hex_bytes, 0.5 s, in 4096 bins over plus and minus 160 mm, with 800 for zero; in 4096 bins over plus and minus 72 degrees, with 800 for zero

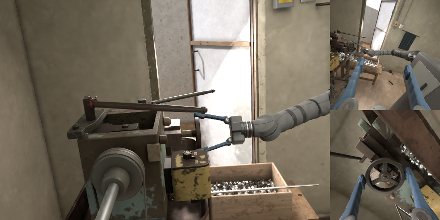R 84 430 1114, -100 0 3, -2 79 -61, 124. L 389 179 592, 13 18 98, 98 -18 -10, 124. Camera 1450, -3 28 96, 100 9 0

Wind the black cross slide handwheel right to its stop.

8057FD7FE7FD800812000800800800800800800000
